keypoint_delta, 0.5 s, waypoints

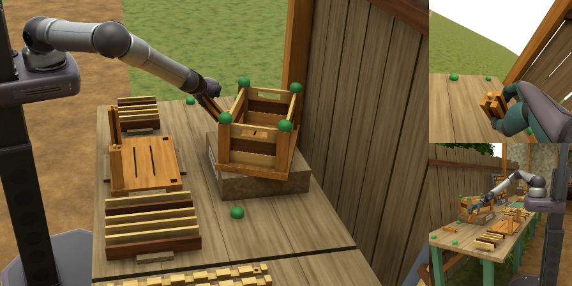R -23 823 1714, 4 93 37, 58 -32 75, 28, tips 15 23 124, 24 67 125, 6 67 125, -10 43 56, -22 42 51. Base. Camera 977, 0 51 86, 100 -1 0

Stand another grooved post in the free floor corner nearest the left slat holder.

R423520422456451587461471540t503519495i498488497m500493496r500500500l501499501 B500500500
